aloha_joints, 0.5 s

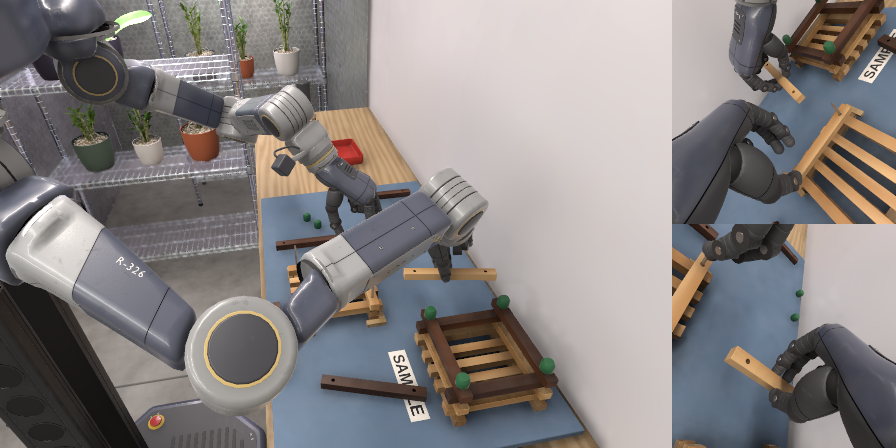R joints 26 68 -70 59 82 -62 -56, 637 -93 98, 21 -6 -98, 26 97 0, 12, tips 15 33 124, 23 59 125, 6 60 125, -10 40 59, -21 39 54. L joints 23 59 -74 100 36 -81 41, 496 0 132, -1 0 -100, -91 41 1, 28, tips 15 -25 125, 24 -68 126, 6 -68 125, -10 -41 66, -21 -39 59. Torso joints 655. Base. Camera 373 -596 586, 13 80 -58, 98 -18 -3
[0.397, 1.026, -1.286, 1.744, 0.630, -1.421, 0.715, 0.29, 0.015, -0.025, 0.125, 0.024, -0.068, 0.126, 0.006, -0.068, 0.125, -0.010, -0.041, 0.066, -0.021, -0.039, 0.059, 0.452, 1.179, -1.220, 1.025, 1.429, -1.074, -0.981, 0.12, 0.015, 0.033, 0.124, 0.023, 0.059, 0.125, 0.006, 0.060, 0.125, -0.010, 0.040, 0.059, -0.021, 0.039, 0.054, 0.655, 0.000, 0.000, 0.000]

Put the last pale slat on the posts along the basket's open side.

[0.661, 1.013, -1.290, 1.842, 0.929, -1.329, 0.225, 0.29, 0.014, -0.026, 0.125, 0.024, -0.068, 0.126, 0.006, -0.067, 0.125, -0.010, -0.041, 0.067, -0.021, -0.039, 0.059, 0.578, 1.180, -1.326, 1.489, 1.053, -1.099, -0.187, 0.00, 0.017, 0.044, 0.121, 0.022, 0.054, 0.123, 0.006, 0.055, 0.123, -0.010, 0.041, 0.057, -0.021, 0.041, 0.052, 0.654, 0.000, 0.000, 0.000]
